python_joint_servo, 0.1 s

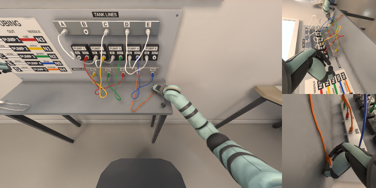R joints 36 24 -27 97 34 -63 1, 595 -114 862, 52 -20 -83, 60 77 20, 11, tips 13 23 89, 14 56 92, 5 37 62. L joints 4 77 44 101 129 -99 -39, 423 511 1153, 58 27 -77, -42 91 0, 0, tips 15 -31 90, 16 -48 92, 5 -37 62. Torso joints 247. Base. Head 0 43. Camera 137 2 1368, 64 0 -77, 0 -100 0
right.servo_j([0.624, 0.427, -0.479, 1.686, 0.597, -1.106, 0.012])
right.gripper.move(0.011)
right.move_thumb(0.013, 0.023, 0.089)
right.move_index(0.014, 0.056, 0.092)
right.move_middle(0.005, 0.037, 0.062)
left.servo_j([0.071, 1.342, 0.768, 1.764, 2.250, -1.728, -0.689])
left.gripper.move(0.000)
left.move_thumb(0.015, -0.031, 0.090)
left.move_index(0.016, -0.048, 0.092)
left.move_middle(0.005, -0.037, 0.062)
torso.move(0.247)
base.move(0.000, 0.000, 0.000)
head.move(0.000, 0.749)

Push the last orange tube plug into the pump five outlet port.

right.servo_j([0.623, 0.426, -0.481, 1.679, 0.595, -1.096, 0.009])
right.gripper.move(0.005)
right.move_thumb(0.015, 0.027, 0.090)
right.move_index(0.015, 0.051, 0.092)
left.servo_j([0.074, 1.344, 0.765, 1.761, 2.250, -1.727, -0.690])
left.move_thumb(0.015, -0.031, 0.091)
